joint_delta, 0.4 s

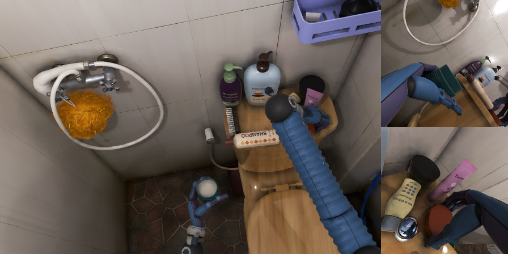R joints 48 -9 -15 67 -36 -115 86, 870 -110 765, 0 0 -100, 10 -99 0, 90, tips 15 -11 143, 23 95 142, 6 94 143, -11 94 138. L joints 3 3 6 89 116 -29 -12, 728 215 676, 51 -83 23, -85 -53 1, 71, tips 15 1 145, 23 -88 142, 6 -82 142, -11 -84 137. Torso joints 339. Camera 397 180 1859, 45 7 -89, -12 -98 -14

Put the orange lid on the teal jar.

R500500499500500500500490t500504498i500492500m500492500r500492500 L500501500501499501500485t501475502i499521498m500512497r500506499
